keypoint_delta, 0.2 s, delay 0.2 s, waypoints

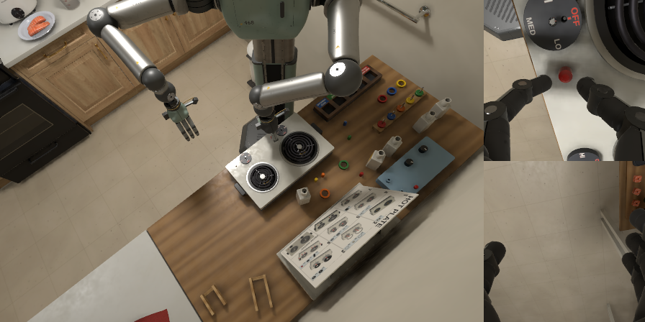R -385 1022 632, 0 100 0, 52 0 -86, 115, tips 0 -67 145, 23 66 147, 0 66 147, -23 66 147. L -14 1101 601, 9 100 4, 38 0 -93, 23, tips 0 21 145, 23 -103 128, 0 -20 147, -23 -104 128. Base. Camera 1204, -12 91 40, 99 13 0

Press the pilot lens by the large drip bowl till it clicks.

R500500500497500502505500497t500500500i500499500m500501500r500499500 L511499505479500495483501487t500500500i500501501m500500500r500500500 B500500500
